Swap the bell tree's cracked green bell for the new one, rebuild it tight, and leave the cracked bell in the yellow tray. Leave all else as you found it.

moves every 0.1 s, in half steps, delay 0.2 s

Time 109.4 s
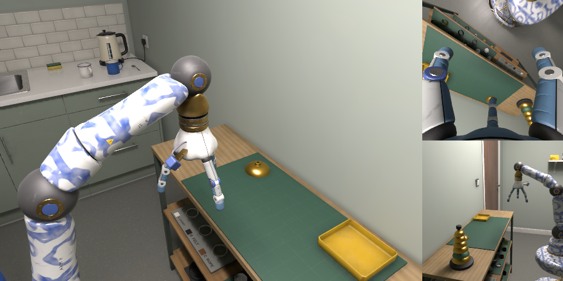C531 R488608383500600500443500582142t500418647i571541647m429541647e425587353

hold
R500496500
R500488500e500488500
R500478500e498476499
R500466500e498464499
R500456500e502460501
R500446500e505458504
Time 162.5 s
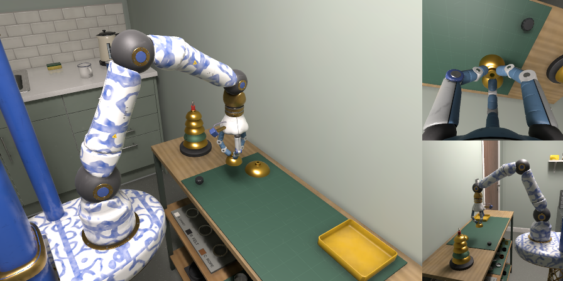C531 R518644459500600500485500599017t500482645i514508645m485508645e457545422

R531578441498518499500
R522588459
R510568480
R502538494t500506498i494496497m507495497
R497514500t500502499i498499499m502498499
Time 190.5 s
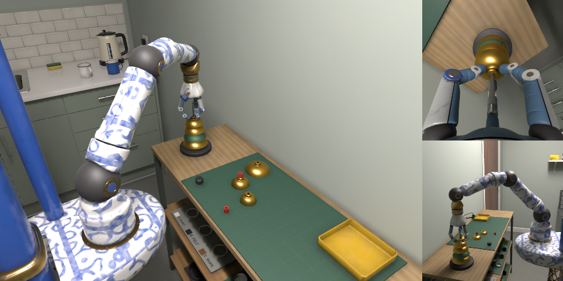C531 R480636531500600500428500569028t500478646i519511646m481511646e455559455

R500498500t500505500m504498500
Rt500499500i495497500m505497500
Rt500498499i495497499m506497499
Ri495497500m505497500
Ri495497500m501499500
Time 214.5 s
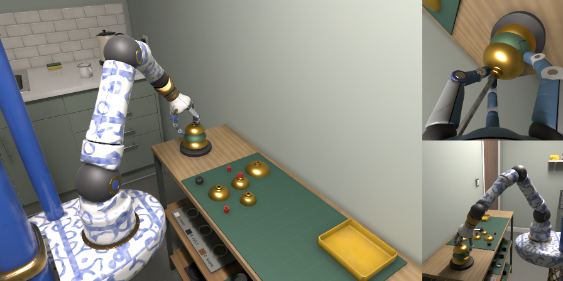C531 R481644531551585515436527572045t500487646i558533647m489506646e440552452

Ri492496501
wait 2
R500484500
R503468500
R501450498
R500442500
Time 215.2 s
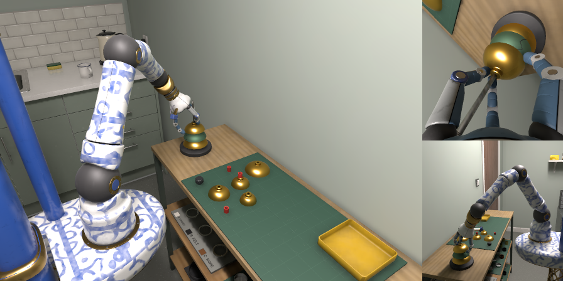C531 R481641531551585515436527572044t500487646i557533647m490505646e440551451

R500436500
R500436500i492494502m508497496
R501436498t500505497i490493501m509497495
R500438500t500506497i489493502m510496495
R500438500i488493501
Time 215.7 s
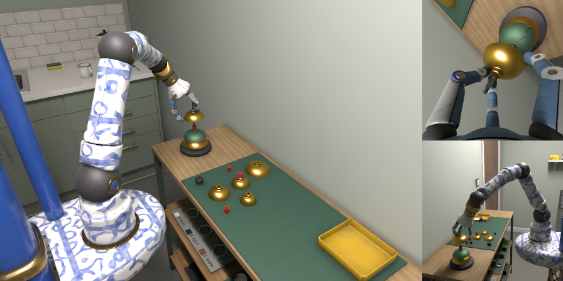C531 R481628531551585515435527572044t500488646i558533647m490505646e439548446

R501436498
R511432488500504500500
R523434475500508500500m509497496
R545458451502512501500
R564484430500518503500
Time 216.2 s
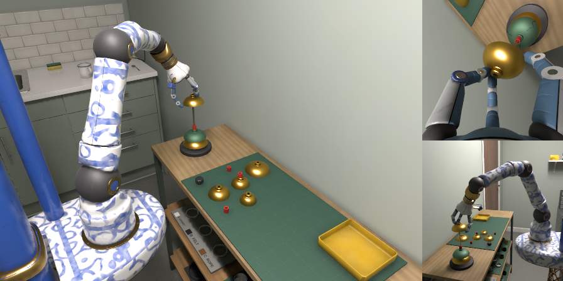C531 R483609529551585514437526573043t500488645i558533647m491504645e438545441

R573502420499520504500
R575510418499518504500
R573520420500520503500
R571528423500522503500
R570536428499524504500t500505498m508499495
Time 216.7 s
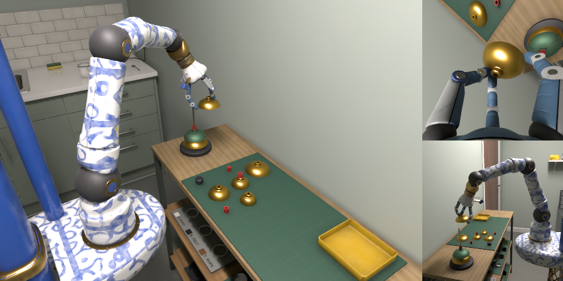C531 R500609511550586507447524581043t500488645i558533647m491504646e439542433

R569542429499524504500
R569546429499522504500
R569546429502522504500
R569546429502522504500
R569546429500520503500
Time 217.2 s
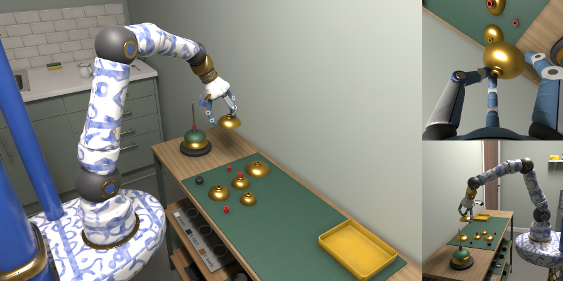C531 R518620492547588497464522591043t500489645i559533647m491505645e444542430

R568546431499520504500
R568546431499520504500
R569546429500522503500t500504498i488494501m508499497
R568546431500522503500
R568546431500520503500
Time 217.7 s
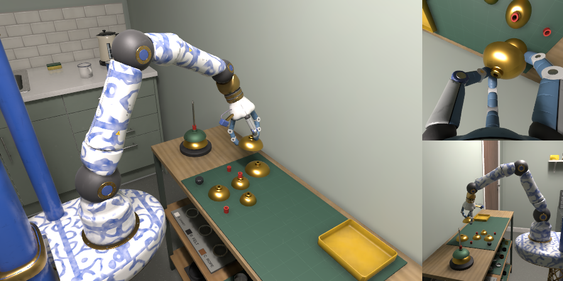C531 R538634472542590488483521596043t500489645i559534647m491505645e455546430

R571546430500520503500
R569546429500520503500
R568546431500522503500
R567546432502524504500
R562548439502524504500
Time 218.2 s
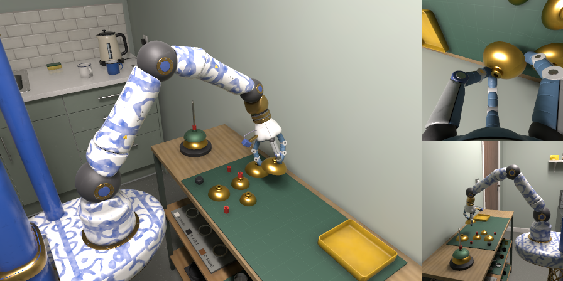C531 R554645456537591482499520598043t500489645i558534646m492505645e466552431

R547566453
R531580468500506500500
R515562483
R505532494t500503499i488492502m508500497
hold
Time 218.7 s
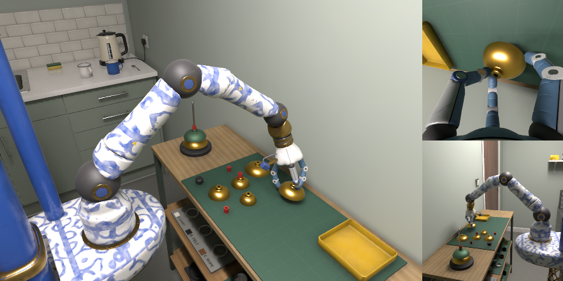C531 R567662443531592478512520597043t500489645i558534646m492505645e480563431

R499502502
Ri487493501
hold
Rt500503499i490495501m506500497
R500502500t500501500i497498501m502500499
Rt500499500i501500500m499500500
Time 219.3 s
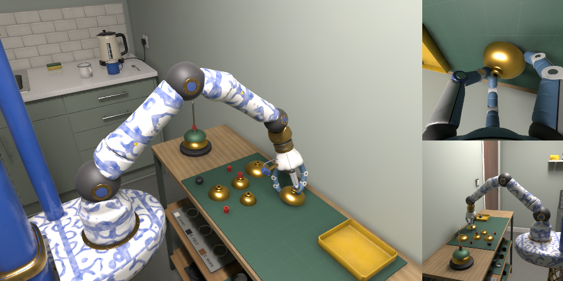C531 R567664443532592478512519597043t500488646i559533647m491505646e482565432

R500502500t500499500i501500500m499501500
Rt500498499i501501500m498501500
R498498499t500497500i502501501m498502500
R498494499t500492500i504503500m494504500
R500492500t500487501i502502500m489506501
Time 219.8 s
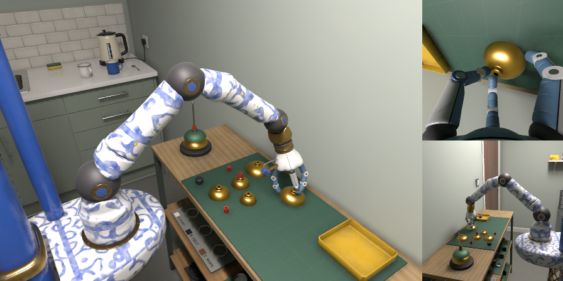C531 R567665443532592478512519597048t500486646i561534646m490506646e482565432

R500488500t500483501i499500500m485508501
R500478500i497499500m486508501
R499464502t500493500i497498500
R489438512i497498500
R475418524500498500500t500504500i498499500m504498500
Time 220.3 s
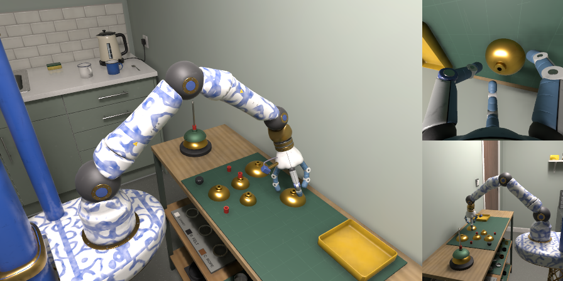C531 R567662443532592478512519597072t500469647i562536647m476514647e481564431

R458426541501488506500t500510500i494497500m510494500
R444446556500480510500t500511500i490495500
R436460567501476513500t500506500i490494500m505497500
R430460572502476511500t500503500i490494500m502498500
R429460574502478511500i490494500
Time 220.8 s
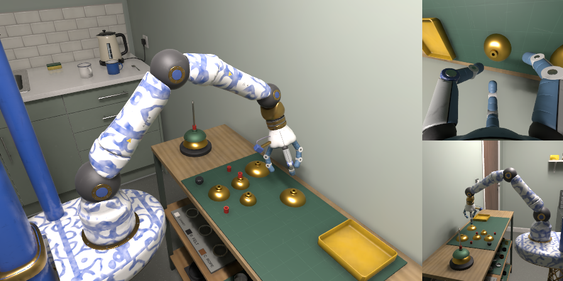C531 R559646451531593481504519598059t500475647i555532647m479512647e473556430

R427460576502480511500i490494500
R427460576502480511500i490494500
R427458573502478511500i490494500
R429458574502478511500i489494500
R429458574502478511500i489494500
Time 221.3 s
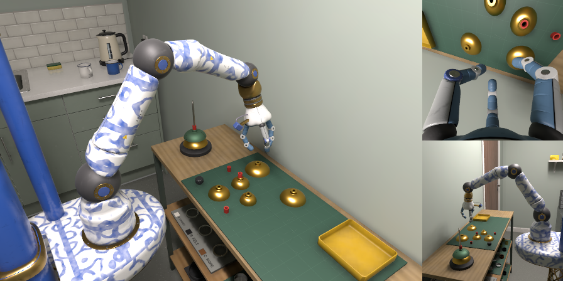C531 R538634472525596488481517597043t500478647i538522647m481511647e462549431

R429460574502480511500i489494500
R430460572502480511500i489494500
R429460574503478512500t500503499i498499499m503499499
R429460574502478511500t500506498i496498498m507496497
R430462572501476513500t500500499i496498500m500501500
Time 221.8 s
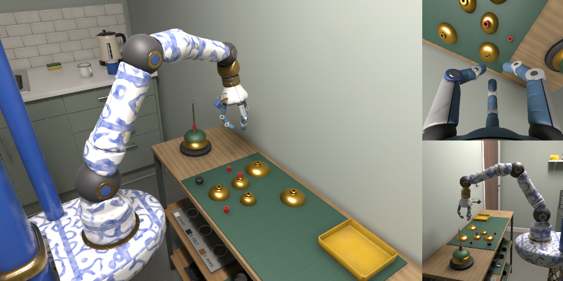C531 R521624489519598493463514592032t500478647i524514647m481511647e457548433

R429464574502474514500t500498501
R429470574503476512500t500497501
R426476577503480510500m498501500
R424486581503482510500
R424494581502482511500
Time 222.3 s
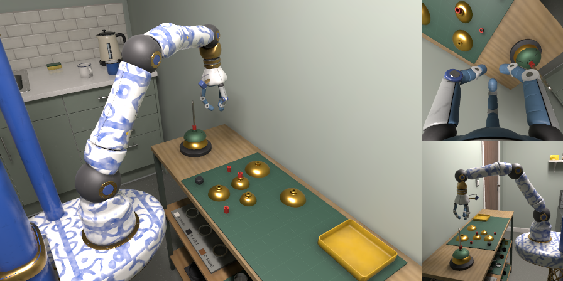C531 R502615508509600498443507582026t500479647i519511647m482511647e456550439

R423498578502480511500
R430500572501480508500
R453500547
R483500517503496502500
hold
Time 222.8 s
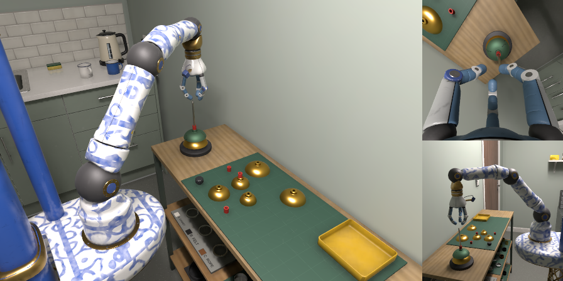C531 R482613528501600499429501571027t500479647i519511647m481511646e454557453

hold
R502532501509500491500
R500562500517500483500
R496574495521500478500
R496574492524500478500
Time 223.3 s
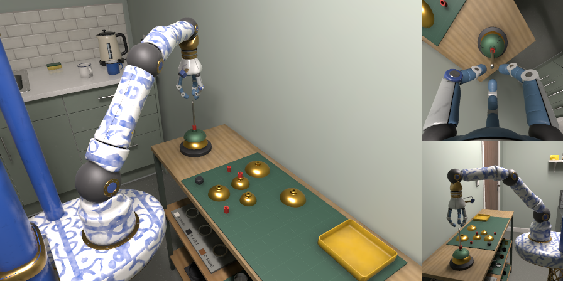C531 R480617531504600504428500569027t500479647i518511647m481511646e452554450

R495578494524500478500
R496576492523500479500
R495576494515500486500
R498574496
R498558499
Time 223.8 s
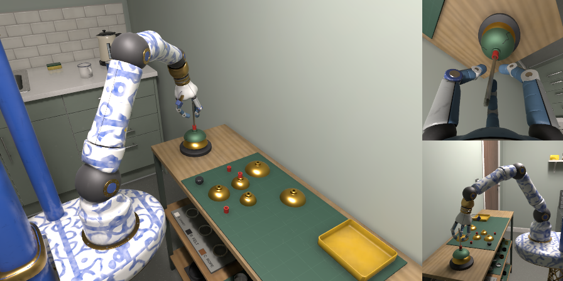C531 R479635531521596521428500570027t500479647i518511647m481511646e447548443

R500538500
R498516499
hold
hold
Rt500503500i498498500m502499500
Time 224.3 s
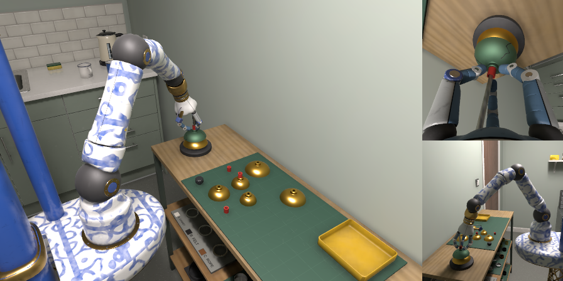C531 R479648530523594524428500570027t500479647i518511647m481511646e448550446

Rt500505500i496497500m504498500
Rt500505500i496497500
Rt500505500i495497500m504498500
Rt500505500i495497500m504498500
Rt500501500i495497500m504497500
Rt500499500i495497500m499500500
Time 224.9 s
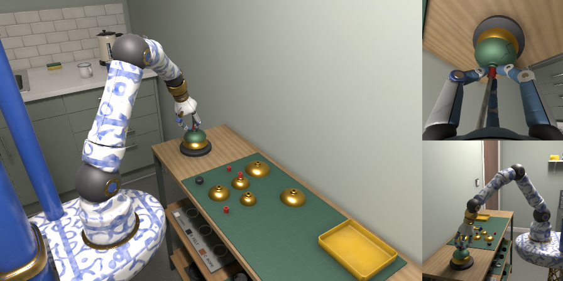C531 R479648530523594524428500570015t500485647i513507647m485509647e448550446

Rt500503499i497499499m502498499
Rt500508497i494497496m507496496
hold
hold
R500500500
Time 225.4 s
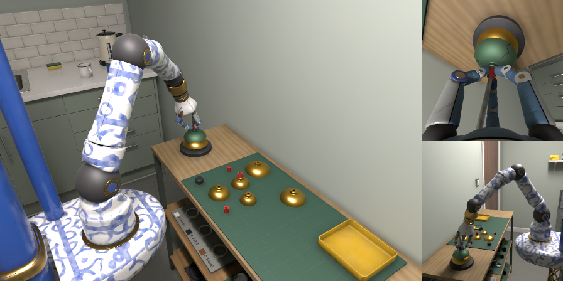C531 R479648530523594524428500570012t500486647i511506647m486509646e448550446

hold
hold
R500480500
R500458500
R500446500498500503500m506495497
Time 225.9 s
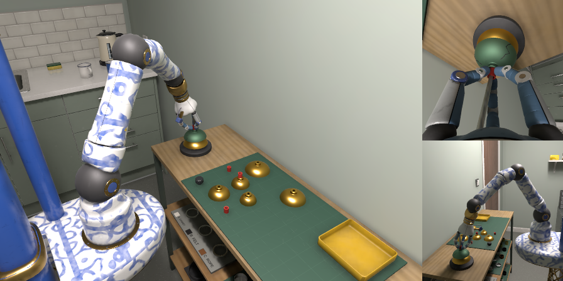C531 R479647530523594524428500570012t500486647i511506646m486509646e447550445

R502448501494500505500i494496497m507494497
R505450504486500512500t500507497i493496496m508494496
R504450505479500519500i493495496
R506452505474500526500
R505452504474500526500
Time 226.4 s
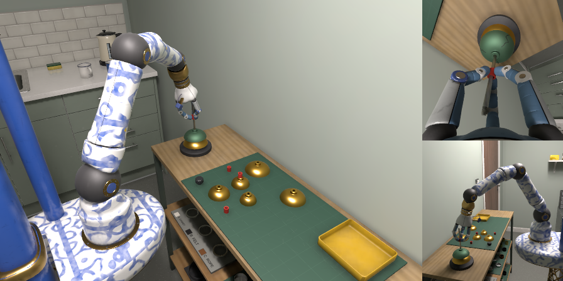C531 R479634530517597517428500570012t500486647i510506646m487508646e448549444

R503448502480500520500
R503444502488500513500
R502440501492500507500
R504442495
R513454465500506500500
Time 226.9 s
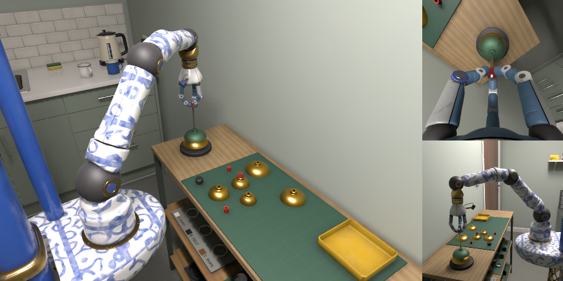C531 R479619531500600500428500569011t500486647i511505646m487508646e455558453

R526472430500510500500
R534490406500512500500t500508496i493497496m506493496
R535506402499514502500
R535524402499516502500
R534542409498516499500
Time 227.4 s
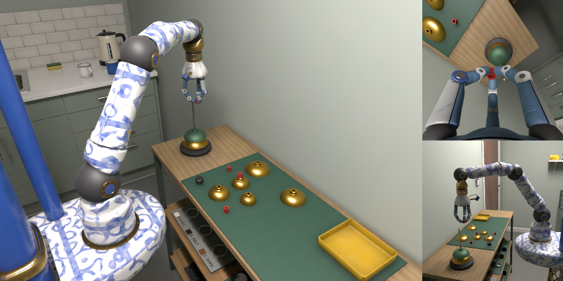C531 R486613513500600501434499575011t500486647i510505646m486508646e453548439

R529564422498516499500
R523580435497516500500
R520588443499516502500
R519592447500514500500
R518592449500514500500
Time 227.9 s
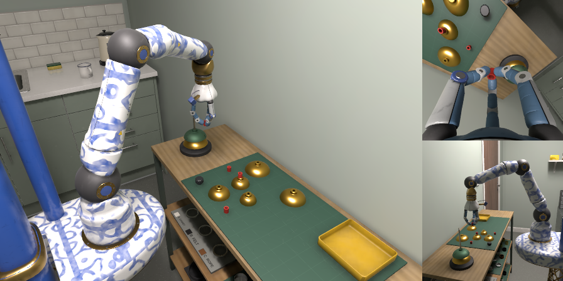C531 R493631494499600500446500584011t500486647i510506646m486508646e451544429

R518592449500514500500
R517592450500516500500i495496498m508494496
R515594452498516499500
R510598465500510497500
R507596478501504498500
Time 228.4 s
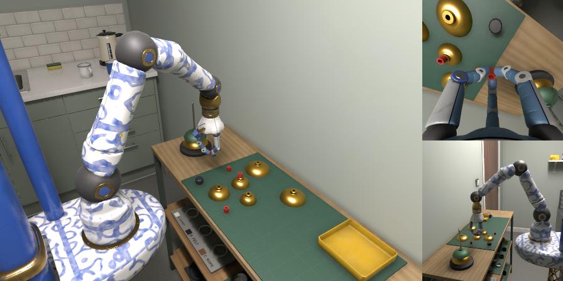C531 R498655481499600500458500591011t500486647i510506646m486508646e457546429

R503570490
R501538496t500506497i495497497m506496497
R500514500t500502499i498499499m502498499
Rt500499500i501500500m499500500
Rt500499500i501501500m498501500
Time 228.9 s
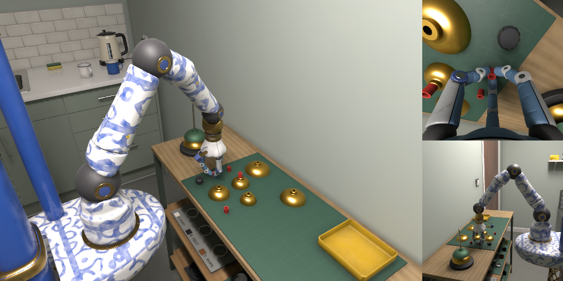C531 R499671478500600500459500591012t500486647i511506647m486508646e463551433

Rt500498500i501501500m498501500
Rt500498500i502501500m498501500
Rt500494500i506504500m495503500
Rt500494500i507504500
Rm498501500
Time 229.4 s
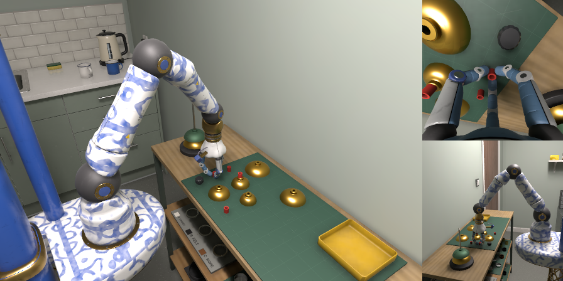C531 R499671478500600500459500591017t500483647i513507647m484509646e463551433

hold
hold
R500496500i501501500
R500494500
hold
R500498500
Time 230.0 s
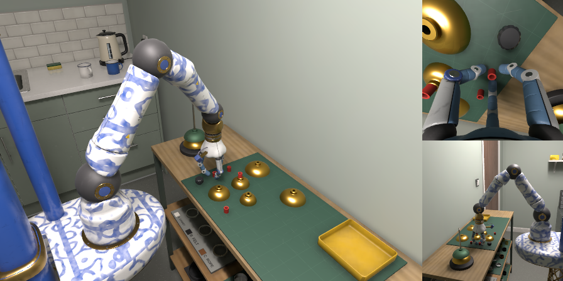C531 R499671478500600500459500591028t500478647i519511647m481511646e463551433

hold
hold
R500456500
R500412500
R496390505
R494392515500498497500t500497500i502501500m498501500
